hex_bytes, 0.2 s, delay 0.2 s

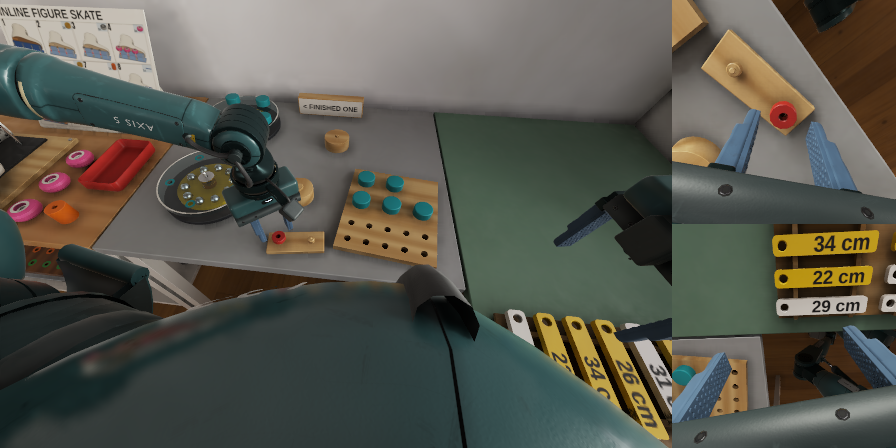R 309 281 118, -1 100 1, 7 1 -100, 106. L -119 405 279, 1 100 0, -86 1 -52, 45. Base. Head 17 54. Camera 465, 0 81 58, 100 0 0

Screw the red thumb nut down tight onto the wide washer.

8008008008008008000837FF7FF86D80080080097D800800800800800
